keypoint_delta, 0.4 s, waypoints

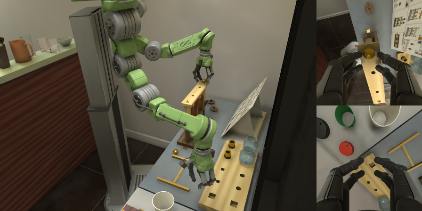R 121 725 633, 0 100 0, -44 0 90, 24, tips 19 -20 146, 18 20 147, -18 20 146, -18 -20 147. L 230 599 1283, -5 100 -5, 76 1 -65, 33, tips 19 25 147, 18 -24 146, -18 -24 146, -18 24 147. Base. Camera 878, -3 51 86, 100 6 0

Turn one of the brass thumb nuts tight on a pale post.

R500500500i500500500m500500500r500500500 L508500499520500542507500449t500500500i500500500m500501499r500499499 B500500500
